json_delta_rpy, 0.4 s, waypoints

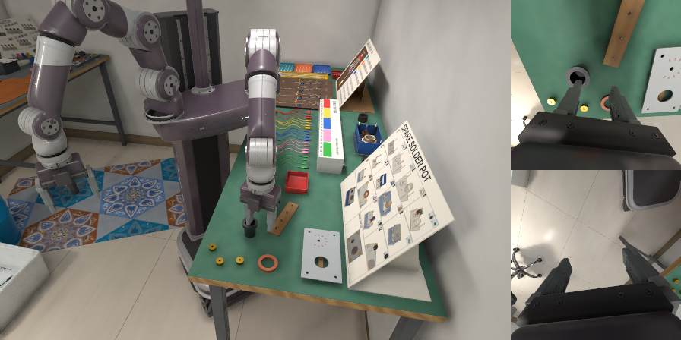R 235 -499 941, 0 0 -100, 0 100 0, 94. L 495 -87 874, 0 0 -100, 83 56 0, 51. Base. Camera 1006 -408 1482, -70 42 -58, 51 86 0

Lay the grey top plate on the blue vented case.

{"right": {"position": {"x": 4.7, "y": -2.6, "z": -2.8}, "rotation": {"roll": 0.2, "pitch": 0.3, "yaw": 0.0}}, "left": {"position": {"x": 4.3, "y": -2.4, "z": -2.9}, "rotation": {"roll": 0.2, "pitch": 0.3, "yaw": 0.0}}, "base": {"forward": 74.8, "left": -39.7, "turn_left": 8.4}}
